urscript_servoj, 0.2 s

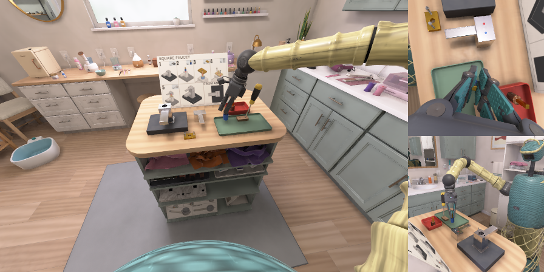R joints 132 38 49 100 129 57 -26, 773 -155 87, 11 32 -94, 93 -35 -1, 8. Torso joints 504. Base. Camera 133 -36 463, 76 -2 -65, -4 -100 -2
servoj([2.2990, 0.6594, 0.8580, 1.7518, 2.2513, 1.0020, -0.4584])
rq_move(237)
set_torso([0.504])
set_base([0.000, 0.000, 0.0000])

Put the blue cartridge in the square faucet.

servoj([2.3377, 0.6217, 0.8729, 1.7346, 2.2741, 1.0238, -0.3820])
rq_move(255)
set_base([0.000, 0.000, 0.0001])
